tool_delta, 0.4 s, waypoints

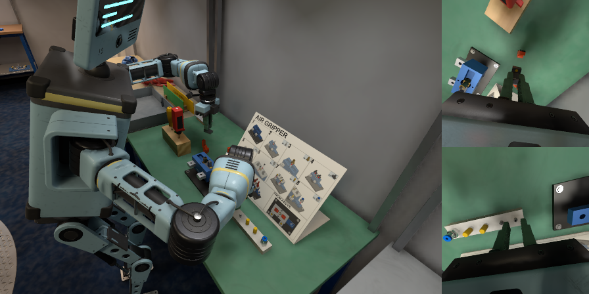R 72 669 587, -1 100 0, -55 -1 83, 23. L -40 564 939, 0 100 0, 57 0 82, 11. Base. Camera 1578, 2 58 81, 100 -3 0

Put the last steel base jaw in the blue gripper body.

R500500501 L450391501501500539489 B500500500
